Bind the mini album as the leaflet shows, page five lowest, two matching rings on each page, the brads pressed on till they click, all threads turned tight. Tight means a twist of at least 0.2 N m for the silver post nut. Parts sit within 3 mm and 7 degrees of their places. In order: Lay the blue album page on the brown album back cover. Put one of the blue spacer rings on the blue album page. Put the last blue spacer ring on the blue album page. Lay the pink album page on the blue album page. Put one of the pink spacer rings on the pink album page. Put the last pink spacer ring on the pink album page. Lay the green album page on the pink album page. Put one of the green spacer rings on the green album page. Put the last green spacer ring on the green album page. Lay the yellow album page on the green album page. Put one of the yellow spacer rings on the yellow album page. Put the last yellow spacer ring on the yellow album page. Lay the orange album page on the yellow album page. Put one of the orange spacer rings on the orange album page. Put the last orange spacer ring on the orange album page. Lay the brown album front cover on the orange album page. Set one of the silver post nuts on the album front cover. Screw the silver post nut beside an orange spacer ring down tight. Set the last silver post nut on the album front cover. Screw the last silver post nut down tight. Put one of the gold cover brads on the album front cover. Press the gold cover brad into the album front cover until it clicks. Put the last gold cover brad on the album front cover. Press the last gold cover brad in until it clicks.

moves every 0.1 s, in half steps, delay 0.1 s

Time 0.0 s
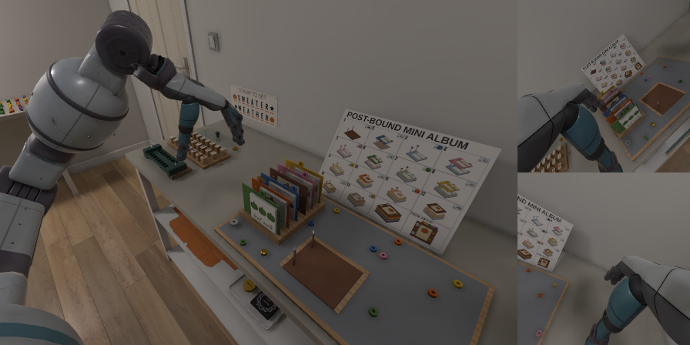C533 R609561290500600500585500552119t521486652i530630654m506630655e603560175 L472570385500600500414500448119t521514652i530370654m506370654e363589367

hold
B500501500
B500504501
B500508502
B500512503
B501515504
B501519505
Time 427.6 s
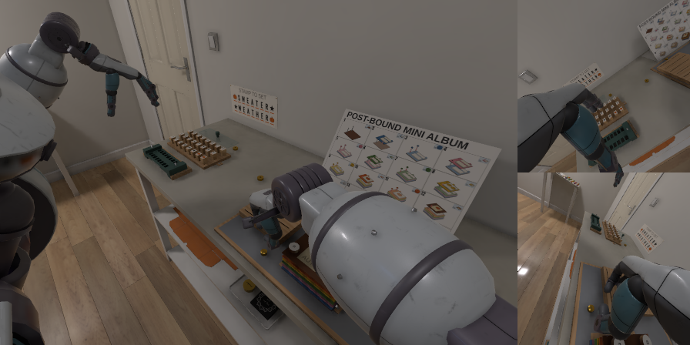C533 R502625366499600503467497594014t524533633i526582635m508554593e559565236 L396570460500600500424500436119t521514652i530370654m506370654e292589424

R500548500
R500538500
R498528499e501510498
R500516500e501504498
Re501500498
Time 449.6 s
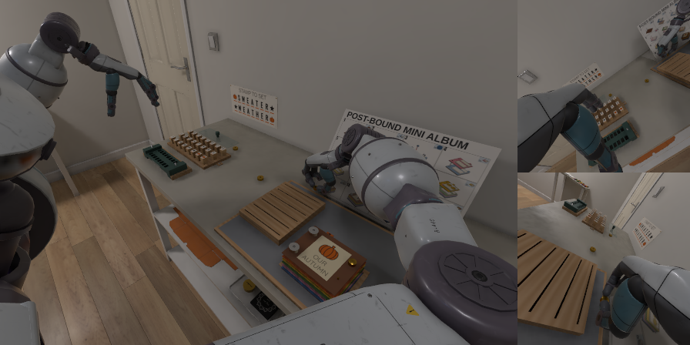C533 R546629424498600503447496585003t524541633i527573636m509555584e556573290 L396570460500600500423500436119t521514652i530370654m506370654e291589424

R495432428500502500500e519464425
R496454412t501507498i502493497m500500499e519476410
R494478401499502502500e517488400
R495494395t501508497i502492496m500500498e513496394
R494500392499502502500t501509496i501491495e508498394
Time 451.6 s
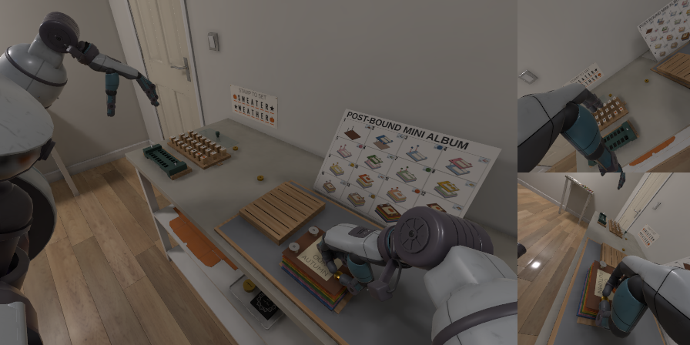C533 R540624337499600504453496588003t524541634i527572636m509556579e547571201 L396570460500600500424500436119t521514652i530370654m506370654e291589424

hold
Rt501505498
R501502503
R503504503
R503508503
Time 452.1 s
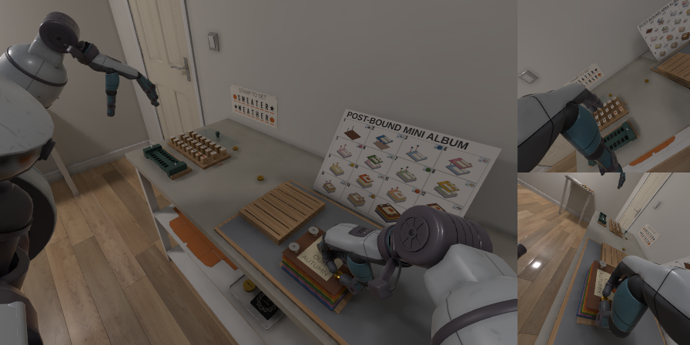C533 R540624337499600503453497588003t524541634i527572636m509556578e547571202 L396570460500600500424500436119t521514652i530370654m506370654e291589424

R502510501
R500510500
R500510500
hold
hold
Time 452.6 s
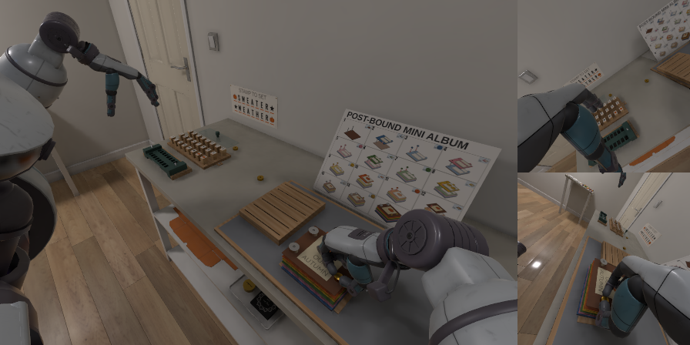C533 R541626337499600503453497588003t524540634i527572636m509556578e548572202 L396570460500600500424500436119t521514652i530370654m506370654e291589424

Ri501493496
Ri501494497
R500500500
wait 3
Rt500503499i501496498
R500498500t500501500i500499500
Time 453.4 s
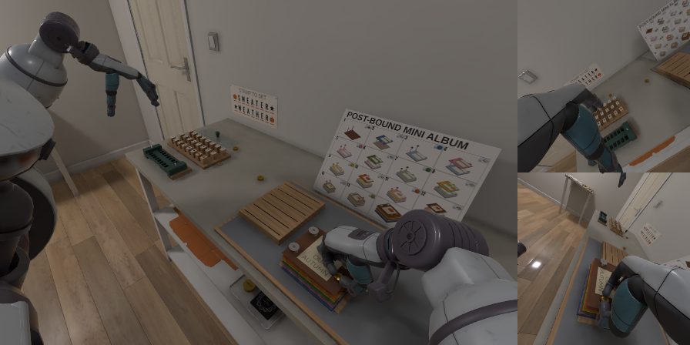C533 R541626337499600503453497588003t524540634i527572636m509556578e548572202 L396570460500600500424500436119t521514652i530370654m506370654e291589424

R500494500t500499500i500501500
R500490500
R500484500t500498500i500502500
R500478500t500496500i499505500m500499505
R500484500i499506499m500499507
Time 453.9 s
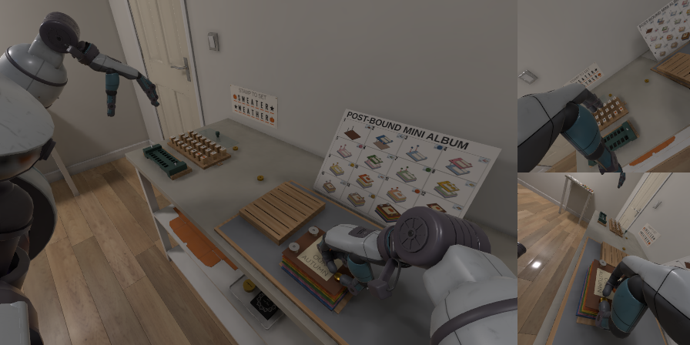C533 R541624337499600503453497588005t524539634i527574636m509556578e548571202 L396570460500600500424500436119t521514652i530370654m506370654e291589424

Rt500499499m500500507
Rm500500508
Rm500500507
Rt500503500i500498500m500500507
R503498499t500505500i501495500
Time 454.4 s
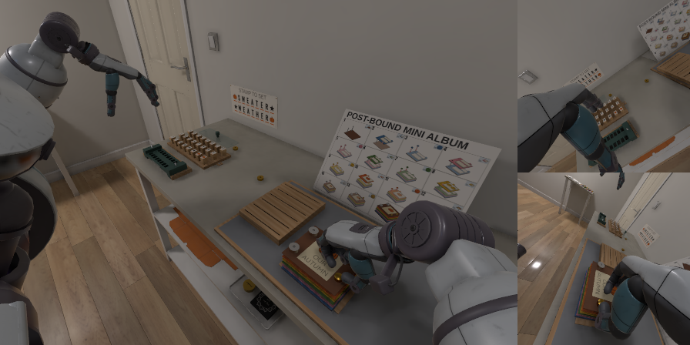C533 R541622337499600503453497588009t524537633i526579635m509554590e548571202 L396570460500600500424500436119t521514652i530370654m506370654e291589424

R505496498
R504496500t500503500i501495500
Rt500502500i500495500
R500502500t500502500i500495500
Rt500503500i500495500
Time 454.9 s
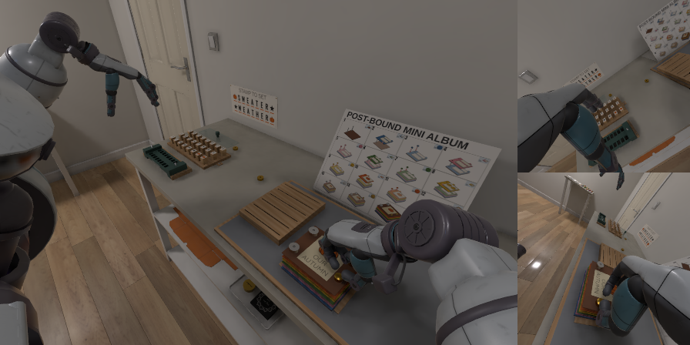C533 R541622337499600503453497588000t524543633i527572635m509555593e548571202 L396570460500600500424500436119t521514652i530370654m506370654e291589424

R500504500t500504500i501495500
R500506500t500504500i501495500
R500508500t500504500
R500510500t500504500
R500510500t500504500
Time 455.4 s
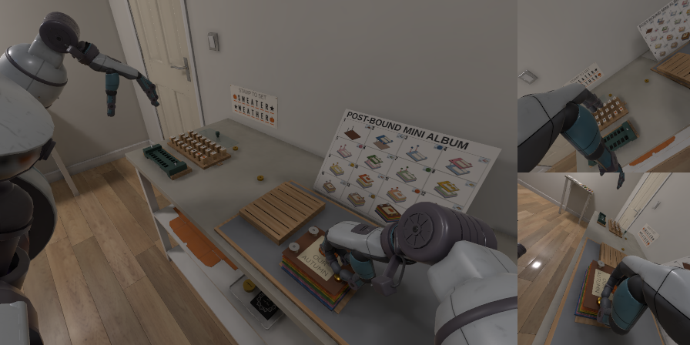C533 R541623337499600503453497588000t524547633i528565636m509555593e548571202 L396570460500600500424500436119t521514652i530370654m506370654e291589424

R500510500t500501499i500498499m500500499
R500510500t500501499m500500497
R500510500m500499496
R501514498m500499496
R501516498t502510495i502491495m500500496
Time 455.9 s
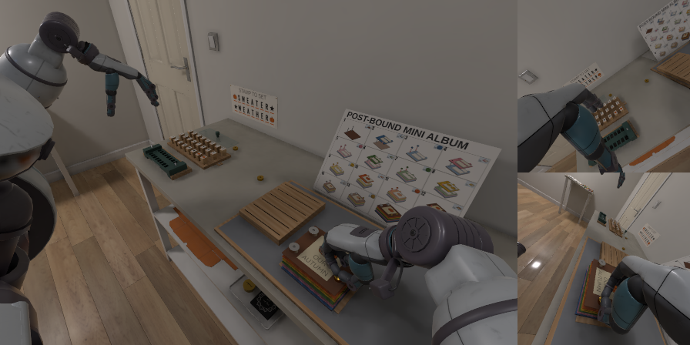C533 R541625337499600503453496588000t524548633i528565635m509554590e548572202 L396570460500600500424500436119t521514652i530370654m506370654e291589424

Rt503518490i503484490m500500496
Rt504522487i504480487m500500496
Rm500500496
Rm500500496
R503514499m500500496
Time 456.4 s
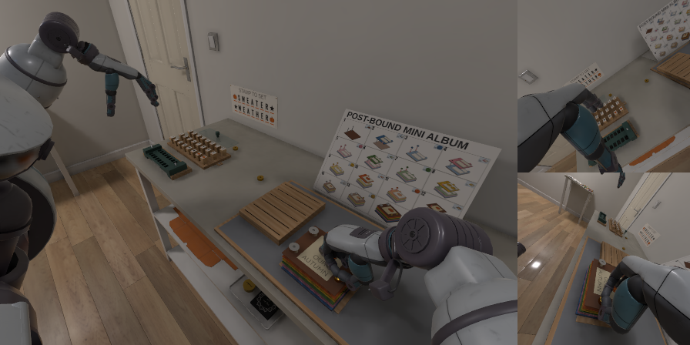C533 R541625337499600503453496588000t523550632i529563633m509554584e548572202 L396570460500600500424500436119t521514652i530370654m506370654e291589424

R503518499m500500497
R503522499m500501497
R503524499
R503524499
Rm500501499
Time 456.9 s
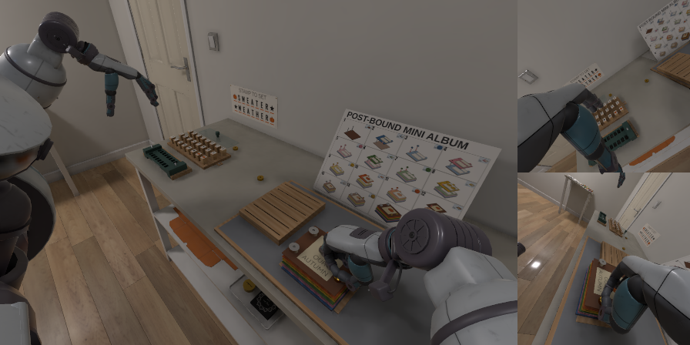C533 R541626337499600504453496588000t523550631i529563633m509556578e548572202 L396570459500600500424500436119t521514652i530370654m506370654e291589424

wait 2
R503502499t504517491i503485491m500500501
R503476497t501500501i499502501m500499506
R506440492t500478508i496524507m500498512e497478497
R510410483t499471508i495531508m499500510e493470490
R524410461t498477505i496528506m499500508e485478471
